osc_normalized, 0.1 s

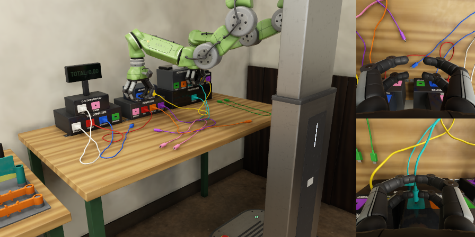R 553 -77 121, 0 0 -100, -1 100 0, 0, tips 19 -5 130, 18 5 129, -18 10 130, -18 -11 130. L 424 385 145, 0 0 -100, -1 100 0, 27, tips 18 21 131, 18 -21 131, -18 -21 131, -18 21 131. Base. Camera -666 1097 477, 72 -62 -31, -65 -76 -2

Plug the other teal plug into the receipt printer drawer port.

[0.013, 0.002, -0.001, 0.000, 0.000, 0.000, 1.00, 0.000, 0.000, 0.000, 0.000, 0.000, 0.000, 0.000, 0.000, 0.000, 0.000, 0.000, 0.000, 0.000, 0.000, 0.000, 0.000, 0.000, 0.000, 0.58, 0.000, 0.000, 0.000, 0.000, 0.000, 0.000, 0.000, 0.000, 0.000, 0.000, 0.000, 0.000, 0.000, 0.000, 0.000]
